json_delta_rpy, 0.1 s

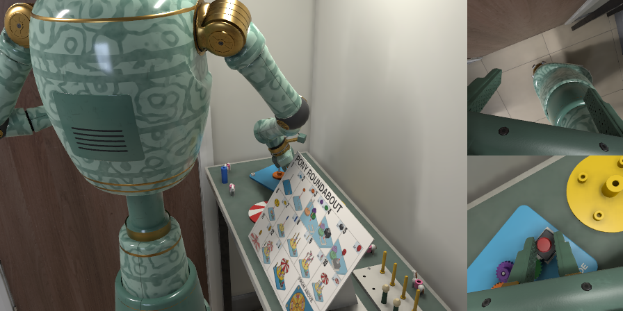R 402 -388 53, 11 -52 -85, -98 -20 0, 24. L 236 198 177, 21 -3 -98, -12 -99 0, 110. Base. Camera -1016 -500 866, 86 21 -46, 22 -98 -4

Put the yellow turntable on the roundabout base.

{"right": {"position": {"x": -0.9, "y": 3.7, "z": 8.0}}}
